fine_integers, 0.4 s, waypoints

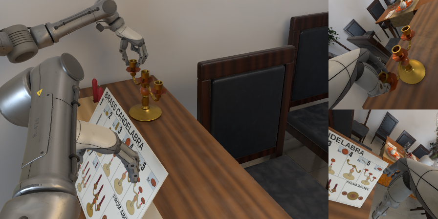R 511 -136 289, 1 0 -100, 100 0 1, 104, tips 9 -10 133, 25 112 135, 7 113 135, -11 113 131. L 712 609 180, 0 0 -100, -92 39 0, 25, tips 15 -29 134, 26 -70 134, 7 -71 135, -11 -46 60. Base. Camera 481 -720 806, 22 82 -53, 97 -25 2
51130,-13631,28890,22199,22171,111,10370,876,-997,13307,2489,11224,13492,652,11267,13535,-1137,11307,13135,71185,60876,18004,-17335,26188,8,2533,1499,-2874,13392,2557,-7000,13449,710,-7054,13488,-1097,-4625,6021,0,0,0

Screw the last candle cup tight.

51143,-13627,28894,22196,22170,110,10370,877,-993,13308,2491,11221,13493,655,11266,13535,-1140,11305,13136,71277,60964,17967,-19557,24631,34,2755,1479,-2759,13304,2573,-7221,13467,710,-7154,13488,-1094,-4552,6084,1,7,2
